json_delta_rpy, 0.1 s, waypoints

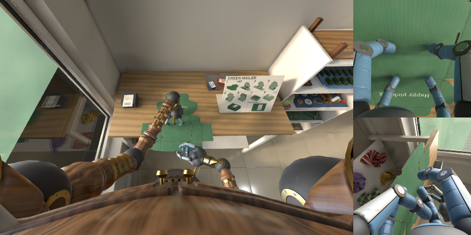R 331 -38 910, 42 78 -46, 77 -4 64, 0, tips 0 35 121, 30 0 179, 0 30 179, -30 0 179. L 595 9 874, 0 0 -100, -71 70 0, 100, tips 0 59 179, 61 0 179, 0 -60 179, -60 0 179. Base. Head -1 62. Camera 97 -2 1836, 47 -1 -88, -2 -100 0

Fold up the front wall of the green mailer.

{"right": {"position": {"x": -21.5, "y": 25.4, "z": -32.1}, "rotation": {"roll": 6.3, "pitch": -2.9, "yaw": -2.2}, "thumb": {"thumb_x": 0.0, "thumb_y": -0.2, "thumb_z": 0.2}, "index": {"index_x": 0.4, "index_y": -0.9, "index_z": 0.0}, "middle": {"middle_x": 0.0, "middle_y": 0.9, "middle_z": -0.1}, "ring": {"ring_x": -0.6, "ring_y": 0.0, "ring_z": -0.2}}, "left": {"position": {"x": -0.4, "y": 0.3, "z": -6.8}, "rotation": {"roll": -0.1, "pitch": -0.7, "yaw": -0.1}, "thumb": {"thumb_x": 0.0, "thumb_y": 0.3, "thumb_z": 0.2}, "index": {"index_x": -0.4, "index_y": 0.0, "index_z": -0.1}, "middle": {"middle_x": 0.0, "middle_y": -0.2, "middle_z": -0.1}, "ring": {"ring_x": -0.3, "ring_y": 0.0, "ring_z": -0.1}}, "base": {"forward": 0.6, "left": -0.1, "turn_left": 0.0}, "head": {"pan": 0.1, "tilt": 0.0}}
